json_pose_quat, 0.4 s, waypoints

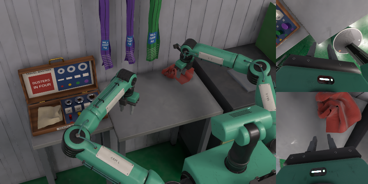R 763 -195 92, 12 3 -99, 37 -93 2, 37. L 576 216 146, -1 -2 -100, -74 -67 1, 39. Base. Camera -374 606 1282, 65 -30 -70, -40 -92 3
{"right": {"position": [0.763, -0.195, 0.092], "rotation": [0.002, -0.980, -0.187, -0.060], "gripper": 0.037}, "left": {"position": [0.576, 0.216, 0.146], "rotation": [0.008, 0.915, -0.404, 0.001], "gripper": 0.039}, "base": [0.000, 0.000, 0.000]}

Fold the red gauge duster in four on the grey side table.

{"right": {"position": [0.790, -0.235, 0.073], "rotation": [0.001, -0.996, -0.079, -0.049], "gripper": 0.040}, "left": {"position": [0.584, 0.202, 0.139], "rotation": [0.002, 0.819, -0.573, -0.003]}}
